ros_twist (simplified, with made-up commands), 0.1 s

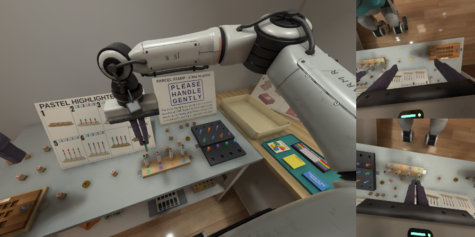R 431 2 977, -1 0 -100, 2 100 0, 6. L 380 315 1093, 0 0 -100, 0 100 0, 128. Base. Head -19 42. Camera 149 -27 1312, 70 -24 -67, -33 -95 0

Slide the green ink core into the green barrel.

right_twist: {linear: {x: -0.010, y: 0.027, z: -0.064}, angular: {x: 0.00, y: 0.00, z: 0.00}}
right_gripper: {position: 0.000}
left_twist: {linear: {x: 0.000, y: 0.000, z: 0.000}, angular: {x: 0.00, y: 0.00, z: 0.00}}
left_gripper: {position: 0.128}
cmd_vel: {linear: {x: 0.000, y: 0.000}, angular: {z: 0.00}}
head: {pan: 0.00, tilt: 0.00}
